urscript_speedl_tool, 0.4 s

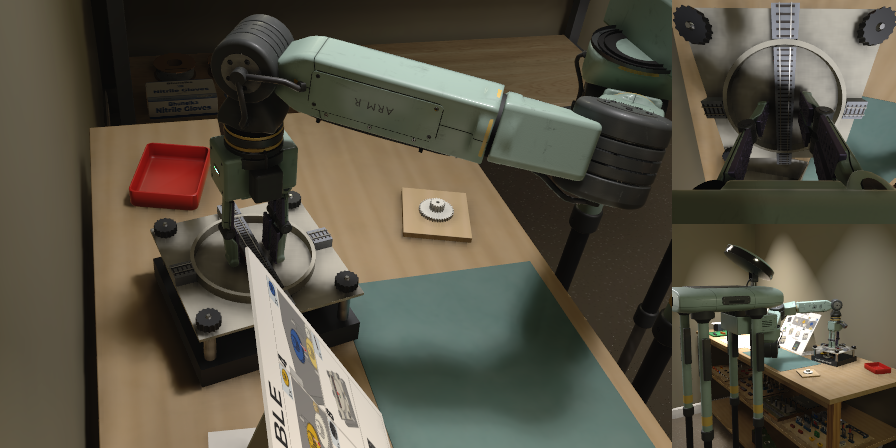R -55 598 688, 0 100 0, 90 0 43, 39. Base. Camera 703, 5 63 78, 100 -7 0

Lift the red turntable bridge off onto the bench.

speedl(in_tool([0.000, 0.001, 0.000, 0.00, 0.00, 0.00]), a=5)
rq_move(255)
set_base([0.000, 0.000, 0.000])
